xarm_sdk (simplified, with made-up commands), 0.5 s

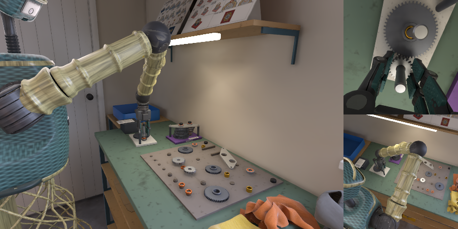R 599 164 64, -1 1 -100, 100 -3 -1, 37. Base. Camera 236 -998 499, 42 87 -26, 90 -43 0
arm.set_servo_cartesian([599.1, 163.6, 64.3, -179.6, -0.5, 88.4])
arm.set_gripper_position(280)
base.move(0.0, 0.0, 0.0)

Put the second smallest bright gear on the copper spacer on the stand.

arm.set_servo_cartesian([599.0, 163.4, 50.7, -179.7, -0.5, 88.4])
arm.set_gripper_position(211)
